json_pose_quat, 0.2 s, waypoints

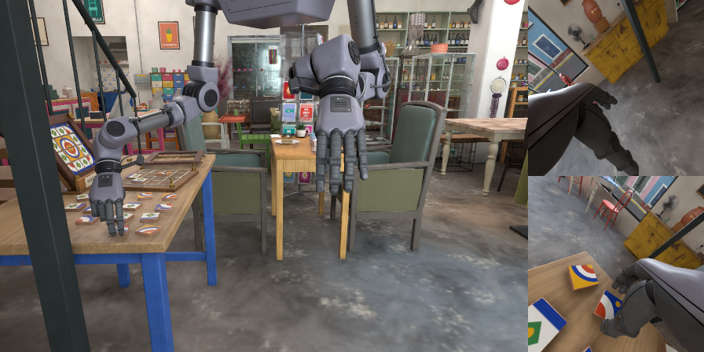R 389 -221 804, 0 0 -100, 56 83 0, 58, tips 15 10 124, 24 83 125, 5 83 125, -11 40 66, -27 38 59. L 280 320 1005, 0 0 -100, -86 -50 0, 96, tips 15 12 123, 26 -105 124, 5 -106 125, -16 -106 122, -40 -102 103. Base. Camera 783 589 1162, -75 -61 -27, -63 78 -1
{"right": {"position": [0.389, -0.221, 0.804], "rotation": [0.001, 0.291, 0.957, 0.000], "gripper": 0.058, "thumb": [0.015, 0.010, 0.124], "index": [0.024, 0.083, 0.125], "middle": [0.005, 0.083, 0.125], "ring": [-0.011, 0.040, 0.066], "little": [-0.027, 0.038, 0.059]}, "left": {"position": [0.280, 0.320, 1.005], "rotation": [0.001, 0.867, -0.498, 0.001], "gripper": 0.096, "thumb": [0.015, 0.012, 0.123], "index": [0.026, -0.105, 0.124], "middle": [0.005, -0.106, 0.125], "ring": [-0.016, -0.106, 0.122], "little": [-0.040, -0.102, 0.103]}, "base": [0.000, 0.000, 0.000]}

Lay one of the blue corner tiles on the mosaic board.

{"right": {"position": [0.389, -0.223, 0.796], "gripper": 0.046, "thumb": [0.015, 0.018, 0.124], "index": [0.023, 0.076, 0.125], "middle": [0.005, 0.075, 0.125], "ring": [-0.012, 0.040, 0.065]}}
